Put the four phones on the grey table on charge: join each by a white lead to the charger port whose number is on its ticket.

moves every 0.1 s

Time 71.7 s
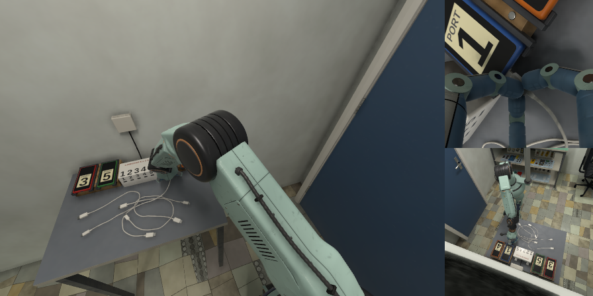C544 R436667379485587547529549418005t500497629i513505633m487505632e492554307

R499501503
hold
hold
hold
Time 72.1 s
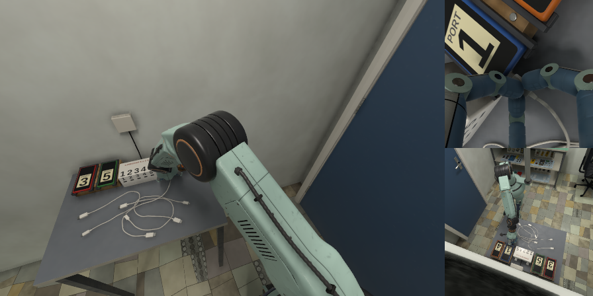C544 R436667380485587547529549418005t500497629i513505633m487505632e492554307

hold
Ri492498495
R499500502t500496501i495499496m506499496
Rt500489503i500503499m500503499
R499499503t500485503i504505500m496505500
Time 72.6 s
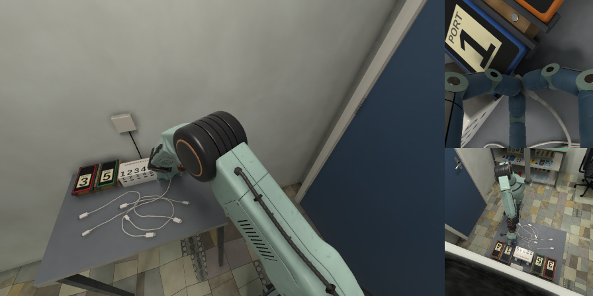C544 R436667380484587547529549418010t500490631i513506632m487506632e492554307

Rt500487502i505505500m495505500
R500499501501501500500
R501499499505501501500i502501500
R502499496508501503500
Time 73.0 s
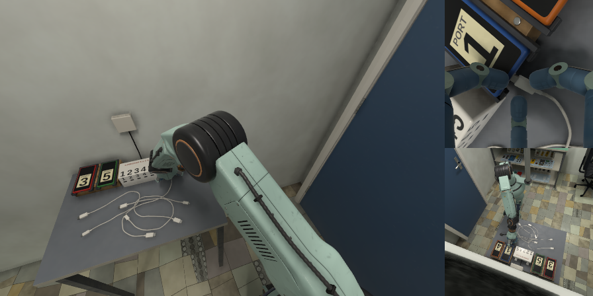C544 R436666381484584551528553420024t500480632i517510632m482510632e492554306

R503500494509501503500
R503501493508501503500
R502501492509501504500
R503501491510501504500
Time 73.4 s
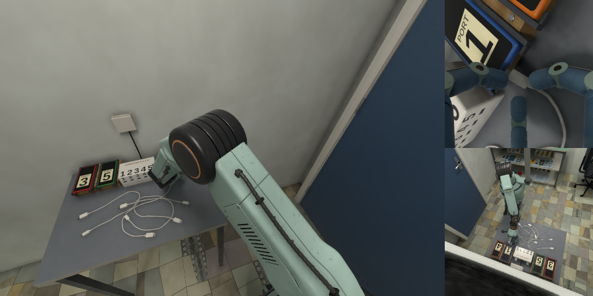C544 R437666378481576562523565428025t500480632i517510632m482510632e492552304

R502501491512501504500
R501501492512501504500
R500501495507500503500m501500500
R500500499
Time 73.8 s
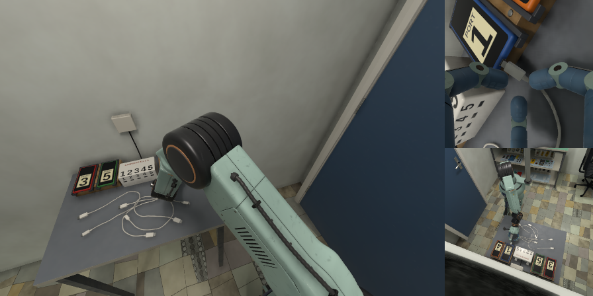C544 R438666375478566571520575437025t500480632i517510632m482510632e490552302

hold
hold
R499501504506500502500
R498502508511499504500
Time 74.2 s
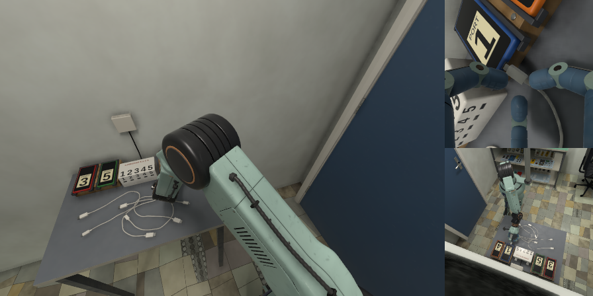C544 R437666377476562575519579441024t500480632i517510632m483510632e489553303

R497505510513499504500
R497506509513499504500
R497507506512498504500
R499506503510498504500
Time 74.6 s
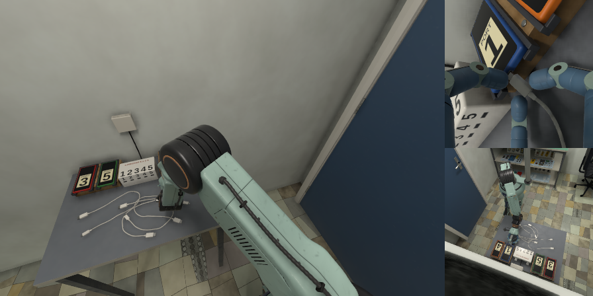C544 R436668380471546584515589457024t500480632i517510632m483510632e486561305

R500503501506499502500
hold
hold
R500501500t500505500i496498500m504497500
hold
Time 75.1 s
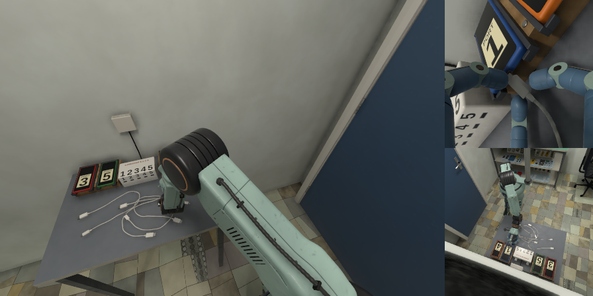C544 R436669380471543585514590460023t500480632i517510632m484510632e484564306

hold
Rt500504500i496498500m504498500
Rt500504500i496498500m504498500
Rt500504500i500500501m500500501
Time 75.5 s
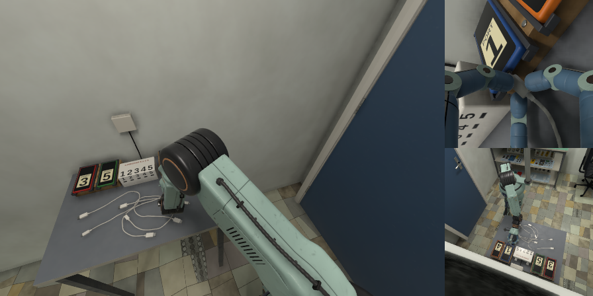C544 R436669380471543585514590460013t500486632i513508633m487507633e484564306

Rt500502500i499500500m501500500
Rt500501499i496498497m504498497
Rt500503497i491495494m509495494
Rt500506495i488493491m512493491
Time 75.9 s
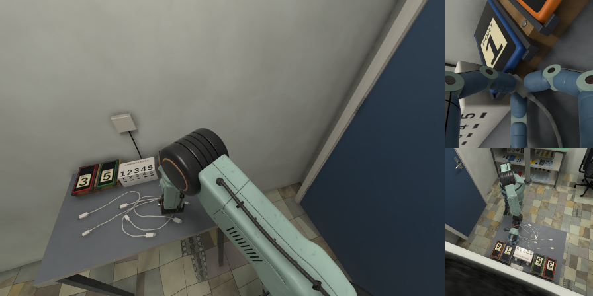C544 R436669380471543586514590460010t500488632i512507632m488507632e484564306

R500500501499500500500m511494492
R500499501494501498500t500504498i490496493
R500498501488501496500
R500497501485501495500t500502500
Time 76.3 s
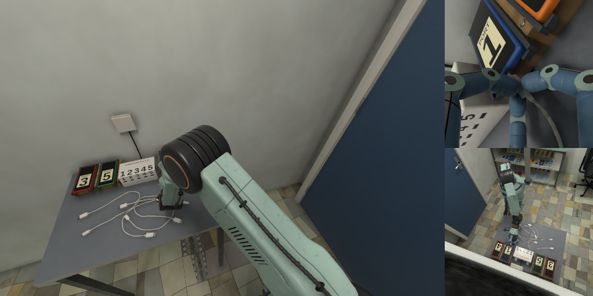C544 R436668380473551582516586452007t500491629i512505632m488505632e486560306

R500497501484501494500i489497493m511496492
R500497501484501494500
R500497501485501495500
R500498502487501496500
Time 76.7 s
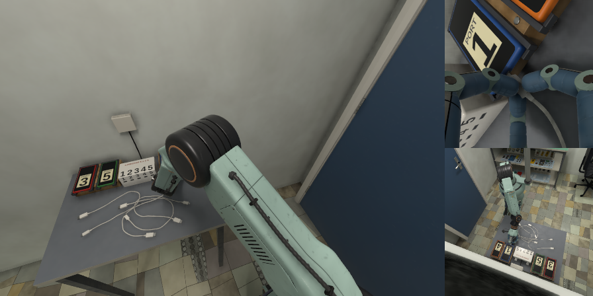C544 R436668380479570568522572434007t500491629i512506632m488505632e490555305

R499498501489501497500
R499498501491501497500
R499499501493500498500
R499500501t500501501m512496492
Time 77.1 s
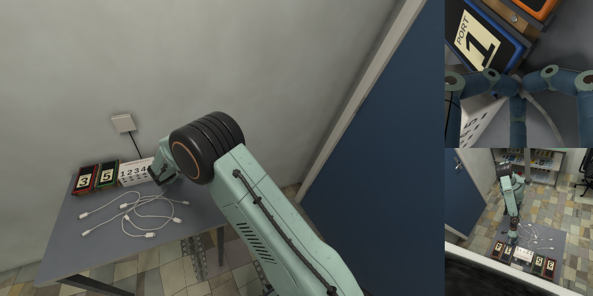C544 R436667380482579558524561425007t500491629i512506632m488505632e491553305

hold
hold
R500501502
Rt500500501i488497492m513497491
R500500503
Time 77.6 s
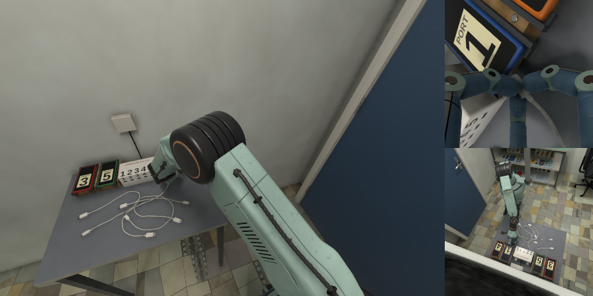C544 R436667380482580558524560424007t500491629i511506632m488506632e491553305

R499501503
R499501503t500499502
hold
R500501503
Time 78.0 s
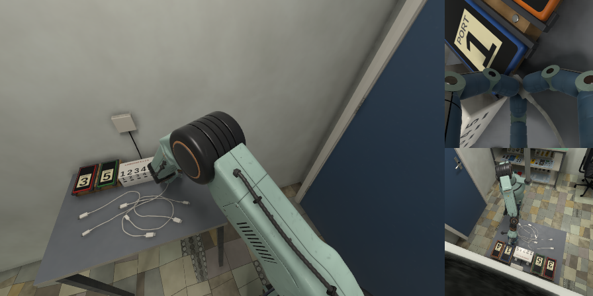C544 R436667380482580558524560424007t500491629i512507632m489506632e491554306

hold
hold
hold
R499501504t500503499i483494487m517494486
Rt500504499i482493486m519493485
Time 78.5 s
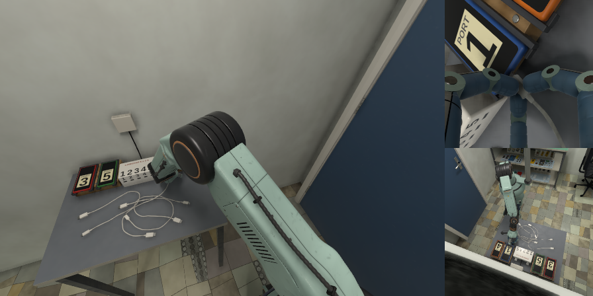C544 R436667381482580558524560424007t500491629i511507632m489506632e491554306

Ri482492485m519493484
R499501504
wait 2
Ri482492485
Rm519493484
R499501504
hold
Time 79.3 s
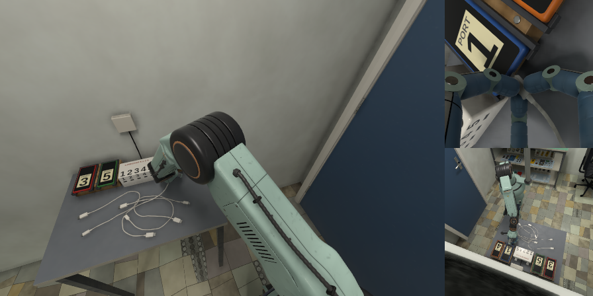C544 R436667381482580558524560424007t500492629i511508632m489507632e491554306

R499501505t500503500i481492485m520493483
hold
R499501505i480491483m521492482
R499501506t500503499i479490481m522491480
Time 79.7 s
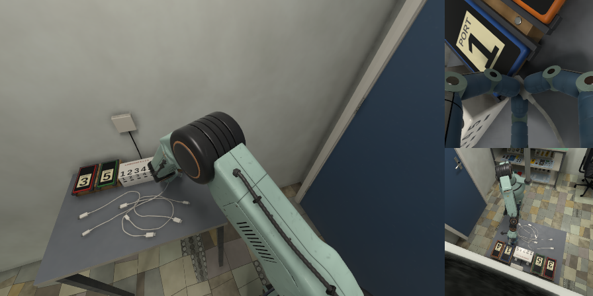C544 R436667381482580558524560424007t500492629i511508632m489507632e491554306

R498502506i479490482
R498501506t500503500m521491481
R498501506
R499501506
